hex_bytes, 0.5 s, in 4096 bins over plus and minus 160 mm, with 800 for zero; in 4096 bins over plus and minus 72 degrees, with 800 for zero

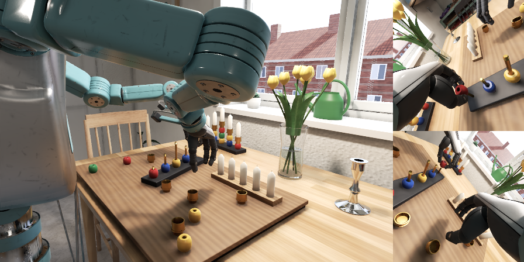R 15 255 688, 0 100 1, 57 0 82, 52, tips 15 13 124, 24 80 126, 6 81 125. L -7 267 960, 0 100 0, -93 0 37, 23, tips 15 -28 124, 24 -65 125, 6 -66 125. Base. Camera 374, 0 23 97, 100 0 0

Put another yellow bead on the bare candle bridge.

5BB32D9898007F75E77548008008008008008008008008008017FB800801800803EC2800800800800800800800800800800800800
